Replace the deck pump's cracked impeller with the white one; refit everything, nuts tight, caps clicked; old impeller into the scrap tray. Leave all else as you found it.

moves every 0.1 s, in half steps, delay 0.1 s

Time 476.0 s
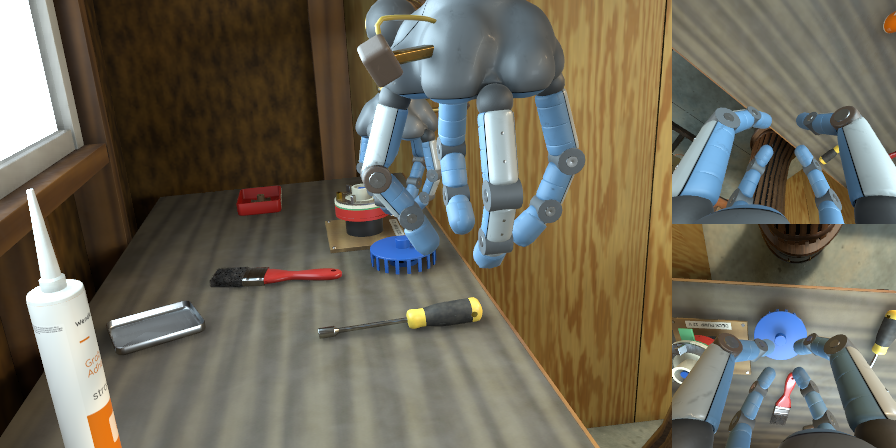C519 R522582512500600499436499423045t500468679i532500679m500532679r468500679e557508611 L526546370500600500400500493056t500538679i537500679m500462679r462500679e626474336

R501500502
hold
hold
hold
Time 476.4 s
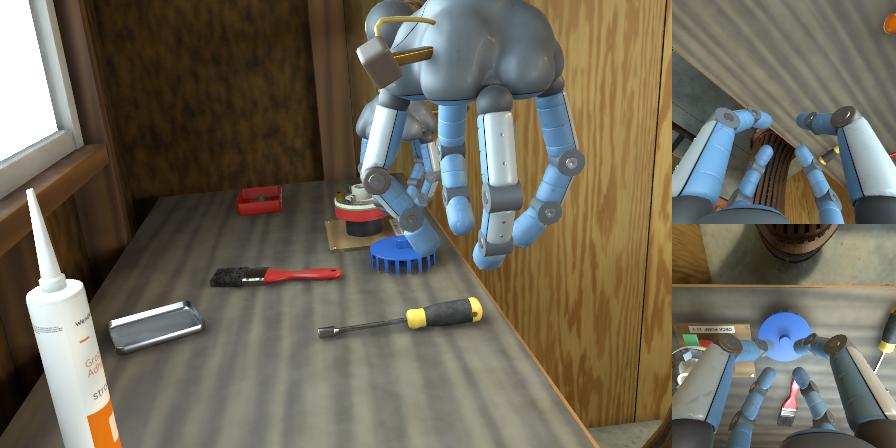C519 R522582512499600499436499423045t500468679i532500679m500532679r468500679e557508611 L526546370500600500400500493056t500538679i537500679m500462679r462500679e625474336

hold
R501520502
R503540500
R503552500
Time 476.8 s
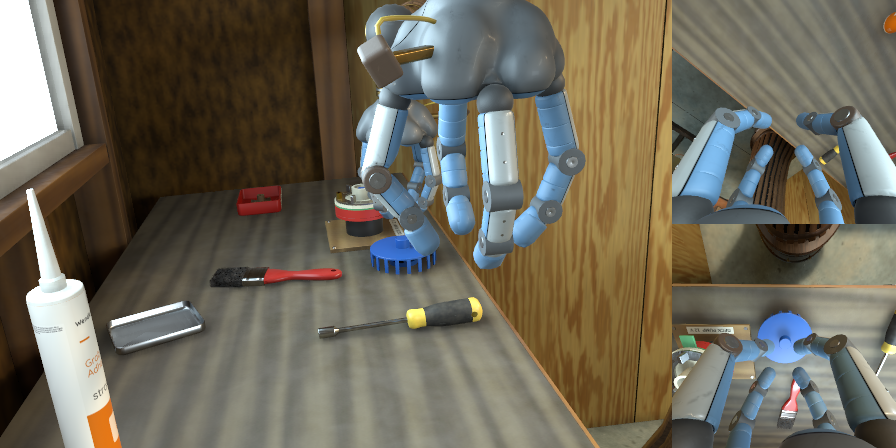C519 R522587512499600499436499423045t500468679i532500679m500532679r468500679e558510611 L526546370500600500400500493056t500538679i537500679m500462679r462500679e625474336

R501552502e503518488
R501550502
R502540503
R504524502
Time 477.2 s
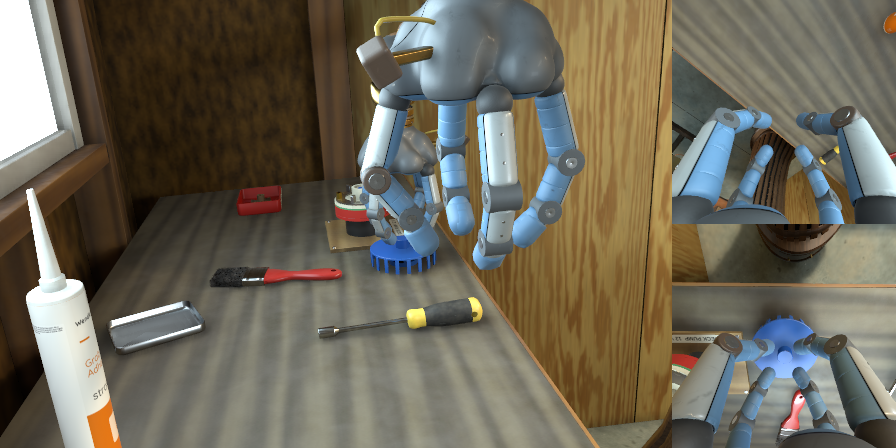C519 R522598512500600500436499423045t500468679i532500679m500532679r468500679e559514609 L526546370500600500400500493056t500538679i537500679m500462679r462500679e625474336

R502506503500500500500
hold
R501498502t500503500i497500500m500497500r503500500
Rt500509500i491500500m500491500r509500500
Rt500512500i488500500m500487500r512500500
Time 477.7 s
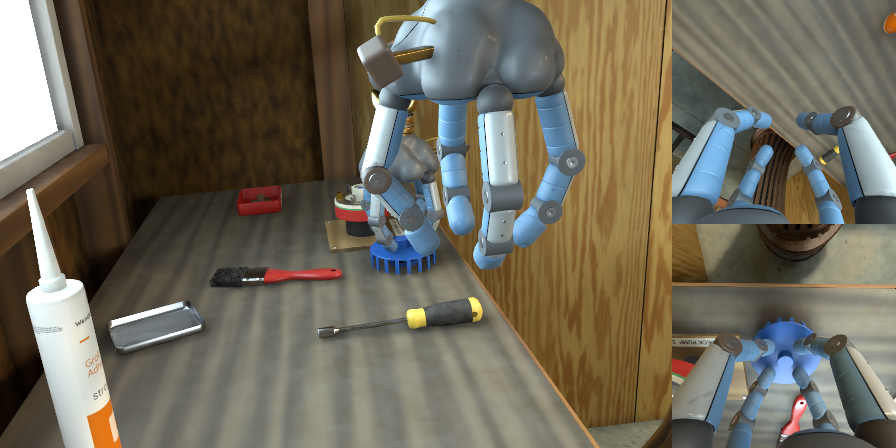C519 R522599512500600500436500423044t500468679i532500679m500532679r468500679e559515609 L526546370500600500400500493056t500538679i537500679m500462679r462500679e625474336

Rt500512500i487500500m500487500r513500500
Rt500505497i492500496m500492496r508500496
Rt500511493i483500490m500483490r517500490
Rt500517489i475500483m500474483r524500484
